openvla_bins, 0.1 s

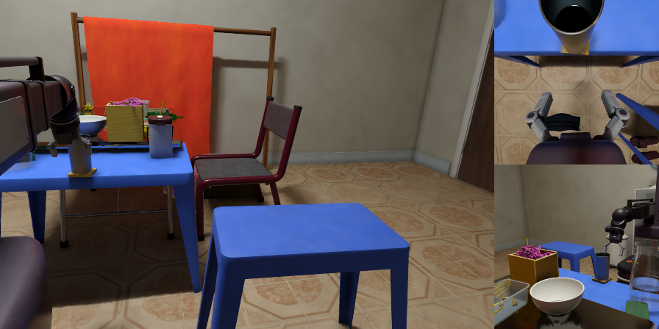R -469 -26 891, -16 73 67, 96 -5 29, 70. Camera 347, 5 -95 -29

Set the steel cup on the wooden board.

128 128 128 128 128 128 255
